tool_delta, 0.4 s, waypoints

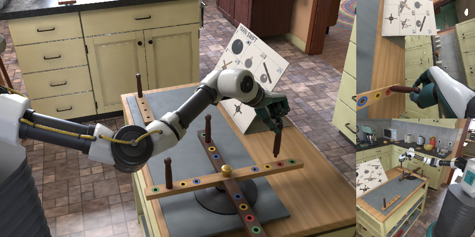R 264 643 915, 47 84 -27, 50 0 87, 2, tips 15 35 124, 16 60 125, 7 45 63, -10 43 56, -22 42 51. Base. Camera 841, -2 55 84, 100 3 0

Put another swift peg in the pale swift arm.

R484493511504499505498t502515495i502486495m500500500r500500500l500500500 B500500500
